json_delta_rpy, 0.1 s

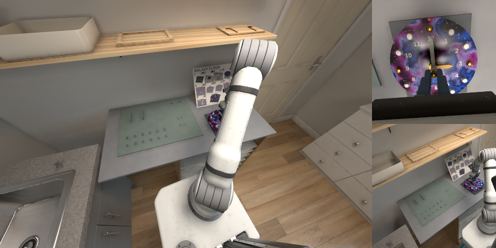R 462 -351 85, 1 0 -100, -9 -100 0, 11. Base. Head -21 50. Camera -5 122 705, 60 -23 -76, -36 -93 0

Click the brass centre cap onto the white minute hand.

{"arm": {"position": {"x": 0.0, "y": 0.0, "z": -2.2}, "grip": 0.00}}
